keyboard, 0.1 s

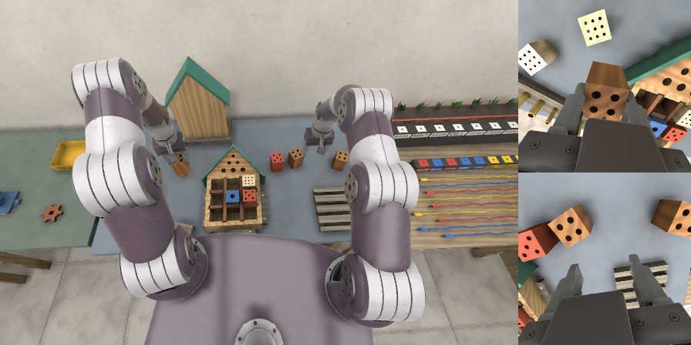R 215 773 527, 0 100 0, 100 0 6, 65. L -294 729 463, -1 100 1, 97 1 24, 49. Base. Camera 1751, 0 87 49, 100 0 0

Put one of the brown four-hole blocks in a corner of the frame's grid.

L> d22 f2 s6 e2 x12
